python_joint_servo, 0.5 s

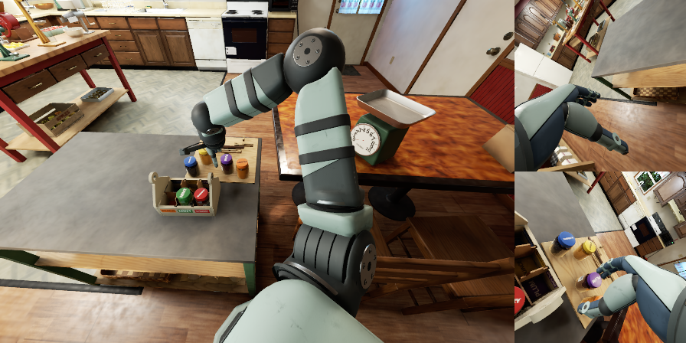R joints 147 31 23 111 53 3 8, 522 -322 193, -1 0 -100, 82 -57 -1, 60, tips 13 3 105, 20 75 105, 5 75 105, -8 34 55. L joints 167 61 32 114 63 -8 -45, 471 351 283, 0 0 -100, -100 0 0, 81, tips 13 10 103, 18 -89 104, 3 -89 105, -11 -90 102. Torso joints 668. Base. Head -50 48. Camera 104 -59 640, 43 -51 -74, -77 -64 0
right.servo_j([2.557, 0.542, 0.404, 1.935, 0.917, 0.052, 0.133])
right.gripper.move(0.060)
right.move_thumb(0.013, 0.003, 0.105)
right.move_index(0.020, 0.075, 0.105)
right.move_middle(0.005, 0.075, 0.105)
right.move_ring(-0.008, 0.034, 0.055)
left.servo_j([2.916, 1.068, 0.554, 1.982, 1.101, -0.144, -0.789])
left.gripper.move(0.081)
left.move_thumb(0.013, 0.010, 0.103)
left.move_index(0.018, -0.089, 0.104)
left.move_middle(0.003, -0.089, 0.105)
left.move_ring(-0.011, -0.090, 0.102)
torso.move(0.668)
base.move(0.000, 0.000, 0.000)
head.move(-0.872, 0.838)

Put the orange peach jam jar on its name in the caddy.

right.servo_j([2.585, 0.787, 0.202, 1.891, 0.823, 0.168, -0.115])
right.move_thumb(0.013, 0.003, 0.104)
left.servo_j([2.914, 1.068, 0.554, 1.982, 1.100, -0.142, -0.789])
